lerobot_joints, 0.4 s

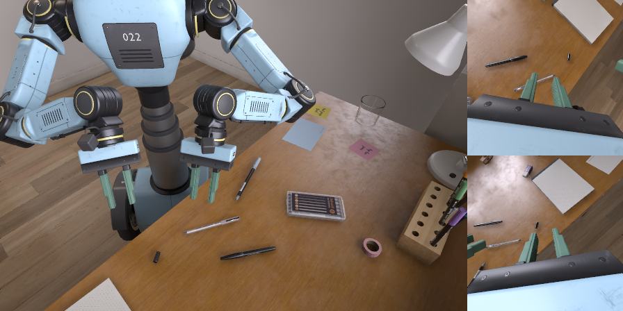R joints 58 12 -61 104 -152 95 54, 512 11 147, 60 15 -78, 24 -97 0, 30. L joints 48 41 -44 117 -132 90 36, 496 181 132, 50 -17 -85, -31 -95 1, 30. Torso joints 190. Camera 902 221 653, -71 5 -70, 6 100 1
{"right_j1.pos": 58.5, "right_j2.pos": 12.2, "right_j3.pos": -60.7, "right_j4.pos": 104.1, "right_j5.pos": -151.6, "right_j6.pos": 95.2, "right_j7.pos": 54.3, "right_grip.pos": 27, "left_j1.pos": 47.8, "left_j2.pos": 41.0, "left_j3.pos": -44.2, "left_j4.pos": 117.0, "left_j5.pos": -132.3, "left_j6.pos": 89.9, "left_j7.pos": 36.0, "left_grip.pos": 27, "t1.pos": 189.9}

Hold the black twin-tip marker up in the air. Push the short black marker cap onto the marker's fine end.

{"right_j1.pos": 64.0, "right_j2.pos": 5.8, "right_j3.pos": -69.5, "right_j4.pos": 93.9, "right_j5.pos": -152.9, "right_j6.pos": 94.8, "right_j7.pos": 67.9, "right_grip.pos": 27, "left_j1.pos": 39.3, "left_j2.pos": 58.5, "left_j3.pos": -35.3, "left_j4.pos": 129.0, "left_j5.pos": -120.9, "left_j6.pos": 85.8, "left_j7.pos": 32.6, "left_grip.pos": 27, "t1.pos": 189.9}
